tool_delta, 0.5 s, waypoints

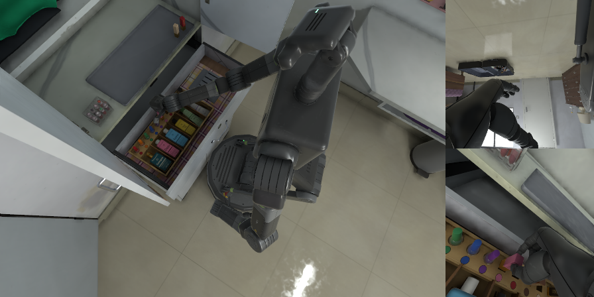R -246 1166 550, 0 100 1, -84 0 55, 7, tips 16 31 124, 16 61 125, 7 45 63, -10 43 56, -22 42 51. L 278 1199 7, 94 -34 -7, -24 -80 55, 96, tips 15 12 123, 21 -106 124, 4 -106 125, -13 -107 122, -28 -104 102. Base. Camera 1815, 7 95 29, 100 -7 0

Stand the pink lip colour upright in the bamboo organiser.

R499499521499500500493t502517495i502483494m500500500r500500500l500500500 L500500500500500500500 B500500500
